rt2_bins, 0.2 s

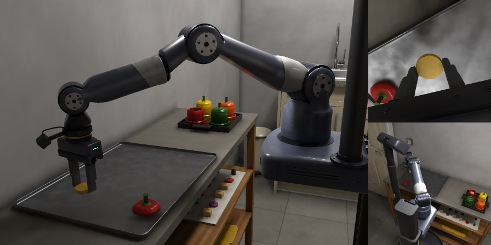R 555 439 70, 0 0 -100, 98 -18 0, 46. Base. Camera -6 1082 461, 38 -88 -28, -92 -39 -3

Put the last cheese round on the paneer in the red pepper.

0 128 91 139 128 128 118 153 128 128 128
